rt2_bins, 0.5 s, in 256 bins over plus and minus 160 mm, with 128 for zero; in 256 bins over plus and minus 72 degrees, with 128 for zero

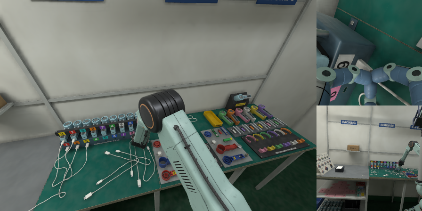R 611 8 31, 65 -22 -73, -68 26 -69, 0, tips 0 -4 130, 8 7 133, -8 7 133. Base. Camera 47 170 731, 71 -38 -59, -47 -88 0

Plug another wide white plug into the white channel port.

0 118 131 128 128 128 128 255 128 128 128 128 128 128 128 128 128 128 128 128
